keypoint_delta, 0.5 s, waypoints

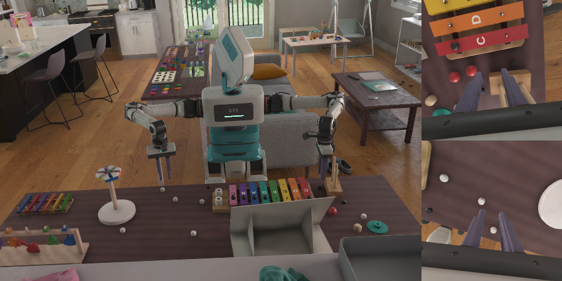R -284 941 1524, 0 100 0, -98 0 -18, 29. L 455 958 1492, 0 100 0, 7 0 100, 41. Base. Camera 1830, -3 45 89, 100 7 0

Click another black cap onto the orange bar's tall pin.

R500500500 L554527468466500491536500507
